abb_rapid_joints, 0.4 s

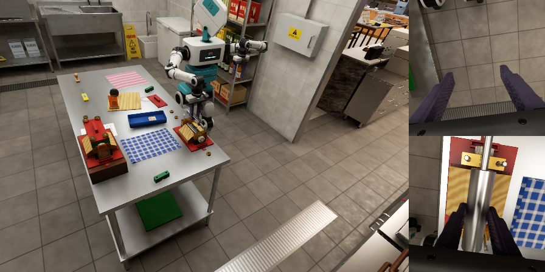R joints 87 39 -68 49 -106 103 8, 600 -400 167, 1 0 -100, 0 -100 0, 37. L joints 107 36 -81 112 111 -103 80, 373 125 265, 0 0 -100, -1 100 0, 80. Torso joints 396. Base. Camera 1606 -1069 1005, -62 47 -63, 54 84 10
T_ROB_R: MoveAbsJ [86.8,38.6,-68.1,48.6,-105.6,102.7,7.6], vmax, fine, tool0;
T_ROB_R: g_MoveTo 37.0;
T_ROB_L: MoveAbsJ [107.5,36.1,-80.6,111.6,111.1,-102.6,79.5], vmax, fine, tool0;
T_ROB_L: g_MoveTo 80.3;
Set_torso [395.7];
Set_base [0.0,0.0,0.0];

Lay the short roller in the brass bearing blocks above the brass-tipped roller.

T_ROB_R: MoveAbsJ [83.8,39.7,-68.2,50.9,-105.6,100.0,8.6], vmax, fine, tool0;
T_ROB_R: g_MoveTo 0.0;
T_ROB_L: MoveAbsJ [107.5,36.4,-80.5,112.0,111.1,-102.5,79.6], vmax, fine, tool0;
Set_base [0.1,-0.1,0.0];
